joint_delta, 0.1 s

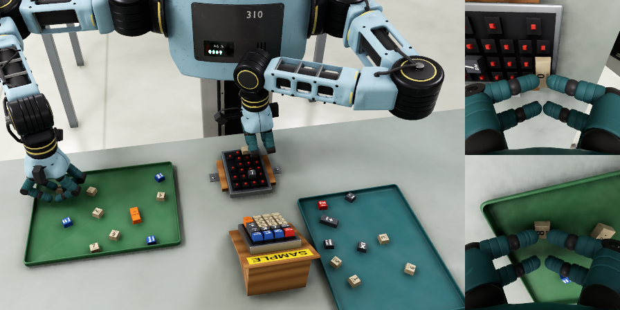R joints 83 91 -95 121 82 -77 -58, 385 -386 5, 7 0 -100, 1 100 0, 8, tips 19 -12 109, 19 12 109, -19 10 109, -19 -10 109. L joints 86 25 -96 135 -95 92 -58, 247 51 28, -2 9 -100, -98 -19 0, 6, tips 19 11 109, 19 -11 110, -19 -8 108, -19 9 108. Torso joints 657. Base. Camera 1044 -3 781, -72 -1 -70, -1 100 0

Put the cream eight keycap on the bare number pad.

R499500499500499501501492t500502498i500496497m500497497r500502497 L504499507500509504501498t500499500i500501499m500504501r500496501 B500500500
